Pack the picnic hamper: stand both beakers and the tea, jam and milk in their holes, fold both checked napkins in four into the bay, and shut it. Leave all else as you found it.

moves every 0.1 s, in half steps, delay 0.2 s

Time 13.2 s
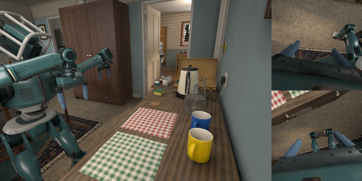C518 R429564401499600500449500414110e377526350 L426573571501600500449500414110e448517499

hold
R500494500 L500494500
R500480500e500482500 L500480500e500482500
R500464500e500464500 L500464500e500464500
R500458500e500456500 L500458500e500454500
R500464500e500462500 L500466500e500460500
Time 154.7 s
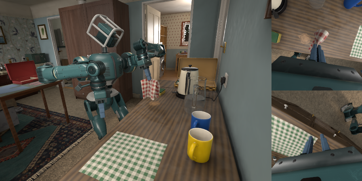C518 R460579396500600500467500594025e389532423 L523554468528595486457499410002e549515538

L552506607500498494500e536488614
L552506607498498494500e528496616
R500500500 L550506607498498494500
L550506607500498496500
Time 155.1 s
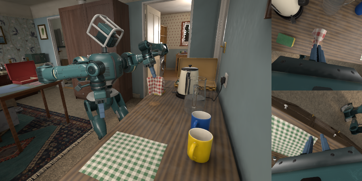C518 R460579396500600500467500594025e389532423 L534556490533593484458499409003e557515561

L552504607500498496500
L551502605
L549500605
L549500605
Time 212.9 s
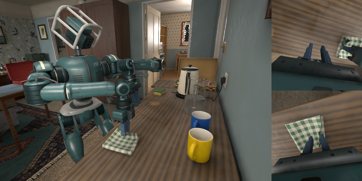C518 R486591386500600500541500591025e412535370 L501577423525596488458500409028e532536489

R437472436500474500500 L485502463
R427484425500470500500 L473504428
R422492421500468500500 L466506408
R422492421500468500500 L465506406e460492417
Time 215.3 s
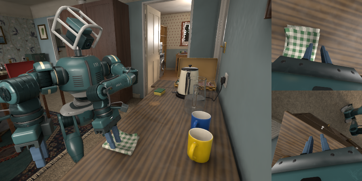C518 R432579331500600500465500594025e363534359 L479597365525596489458500409031e492545441

L500514500
hold
hold
L502506504500500500493
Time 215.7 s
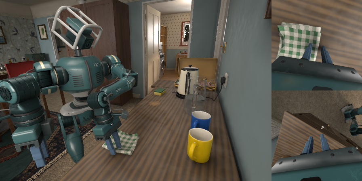C518 R432579331500600500465500594025e363534359 L478600365525596489458500409031e492547441

L503504508500500500485
L505504510
L505506508500500500489
L505506508
L505506510500500500495
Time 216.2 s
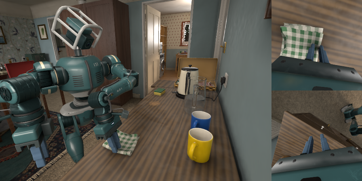C518 R432579331500600500465500594025e363534359 L479600366525596489458500409012e494547442

L505506512
L505506510
hold
L502506504
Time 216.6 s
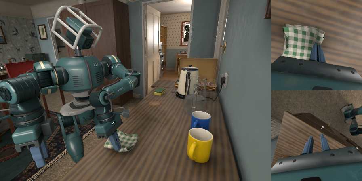C518 R432579331500600500465500594025e363534359 L480600368525596488458500409002e496547443

hold
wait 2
L502496502
L502486502
L502476502e504480502
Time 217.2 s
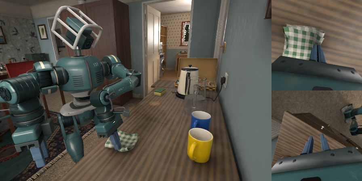C518 R432579331500600500465500594025e363534359 L480600368525596488458500409002e496547444

L500472504
L502470506
L503472508
L504482506
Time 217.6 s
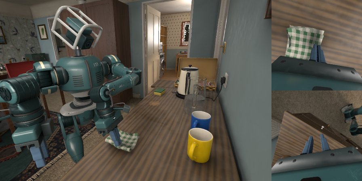C518 R432579331500600500465500594025e363534359 L480595369525596488458500409002e497543444

L502492502
hold
hold
hold
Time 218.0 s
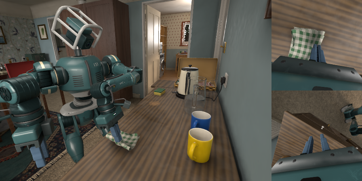C518 R432579331500600500465500594025e363534359 L481592369525596488458500409002e498542444

L498512498
L498522496
L498528494
L498524494500500500523
L498516496
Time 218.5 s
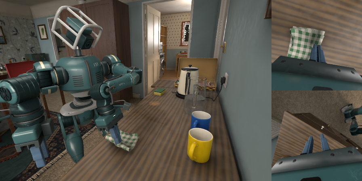C518 R432579331500600500465500594025e363534359 L480595369525596489458500409002e497544444

L498506498
hold
hold
hold
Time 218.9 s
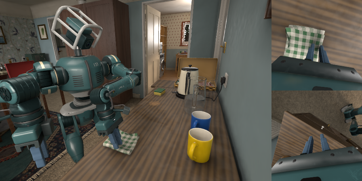C518 R432579331500600500465500594025e363534359 L480598368525596489458500409025e496545444

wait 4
L498498496500500500510
L495498490
L495502492
L498510496
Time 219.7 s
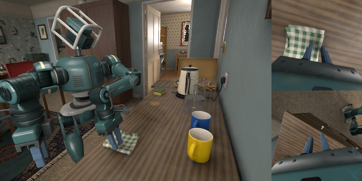C518 R432579331500600500465500594025e363534359 L479597367525596489458500409035e495545443

L500518500
L500522500
L500516500
hold
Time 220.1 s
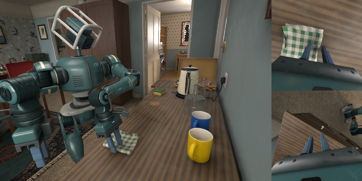C518 R432579331500600500465500594025e363534359 L479600367525596488458500409035e495547443

hold
L500508504500500502493
L502506506500500502486
L502506506
L502506506500500500490
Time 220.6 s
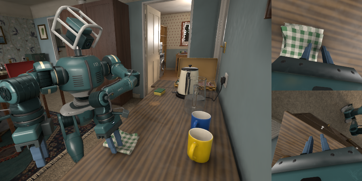C518 R432579331500600500465500594025e363534359 L479600367525596489458500409026e495547443

L503506508500500500490
L503506508500500500495
L505506508
L505506508
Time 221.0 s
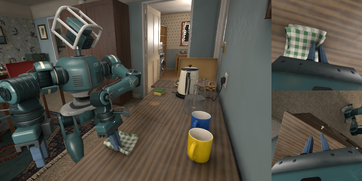C518 R432579331500600500465500594025e363534359 L480600369525596488458500409008e497547444

L505506510
L505506510
hold
hold
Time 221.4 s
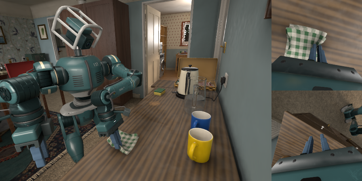C518 R432579331500600500465500594025e363534359 L481600370525596488458500409006e499547445

hold
L500504502502500500508
L500500502
L500496502
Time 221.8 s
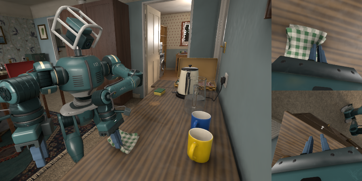C518 R432579331500600500465500594025e363534359 L481600370525596488458500409012e499547445

L502494500
hold
L500498500
hold
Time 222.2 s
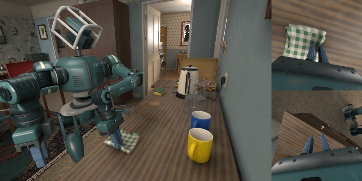C518 R432579331500600500465500594025e363534359 L481599370525596489458501409014e499547445

L500500500500500502486
L500500500
L500500500
hold
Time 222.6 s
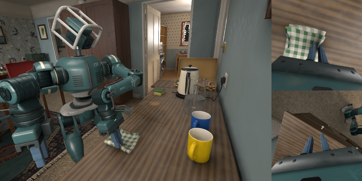C518 R432579331500600500465500594025e363534359 L481599370525596489458500409003e499547445

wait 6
L500486500
L500470502e504480502
L505450508e510470505
L509438517e519466511
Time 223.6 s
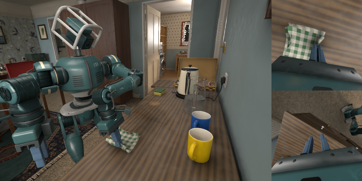C518 R432579331500600500465500594025e363534359 L481597371524596489458500409002e499545445

L512428523e523464516
L512424525e521460517
L512420527
L512420529
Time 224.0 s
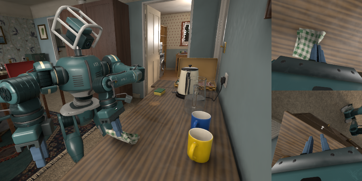C518 R432579331500600500465500594025e363534359 L483584374524596489458500409002e503537448

L514418531500498500500
L516416535e520440527
L519414537e518422535
L516418535e513416539
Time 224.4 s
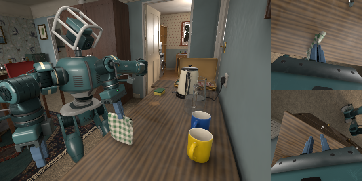C518 R432579331500600500465500594025e363534359 L485567381525596489458500409002e508528453

L510450523e504446524
L503480508
hold
L500500500
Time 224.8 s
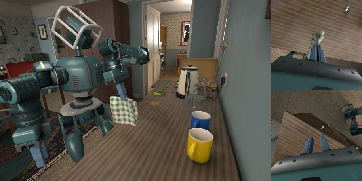C518 R432579331500600500465500594025e363534359 L488554387525596489458500409002e509516458

hold
hold
hold
hold
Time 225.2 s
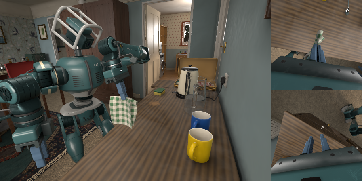C518 R432579331500600500465500594025e363534359 L488553387525596489459500409002e509516458

hold
hold
hold
hold
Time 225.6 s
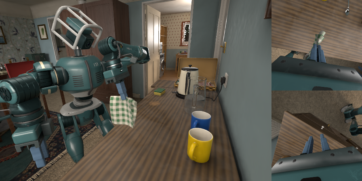C518 R432579331500600500465500594025e363534359 L488553387525596489459500409002e509516458

hold
hold
B499502500
B498505500
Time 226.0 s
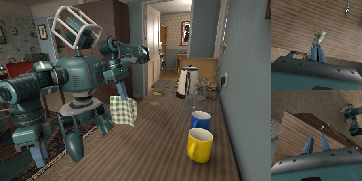C518 R432579331500600500465500594025e363534359 L488553387525596489459500409002e509516458

B496509500
B494513500
B492517500
B490520500
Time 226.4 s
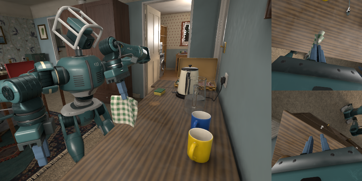C518 R433579333500600500465500594025e364534362 L489554389525596489459500409002e511516461

B488524500
B487527500
B486530501
B485532501
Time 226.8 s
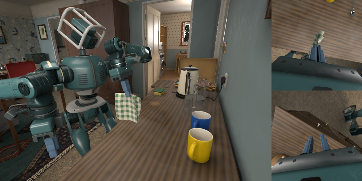C518 R437579342500600500465500594025e368534372 L493554398525596489459500409002e515516471

B484534500
B483536500
B482538500
B482539500
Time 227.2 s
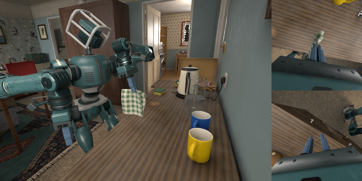C518 R443579356500600500465500594025e375534386 L499553412525596489459500409002e521516485

B481540500
B481540501
B481540501
B481540500
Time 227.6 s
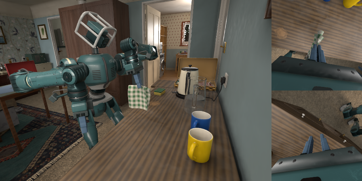C518 R451579373500600500465500594025e382534403 L507554429525596489459500409002e529516502

B482539500
B482538500
B483536500
B484534500
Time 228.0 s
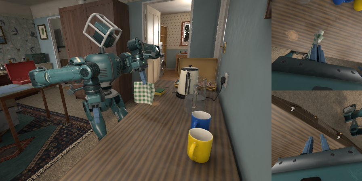C518 R458579390500600500465500594025e390534419 L514553446525596489459500409002e536516519

B485532501
B486530501
B487527500
B489523500
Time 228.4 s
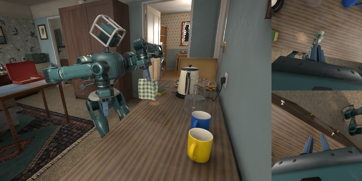C518 R465579404500600500465500594025e396534433 L521554460525596489459500409002e542516533

B491519500
B493516500
B494513500
B496509500
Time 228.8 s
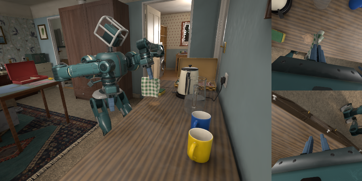C518 R469579413500600500465500594025e400534442 L525553469525596489459500409002e546516542

B498504500
hold
hold
hold
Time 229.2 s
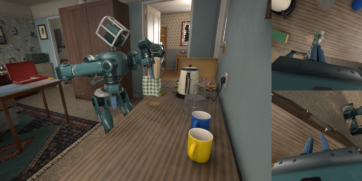C518 R470579417500600500465500594025e401534444 L526553473525596489459500409002e547516544

hold
hold
hold
hold
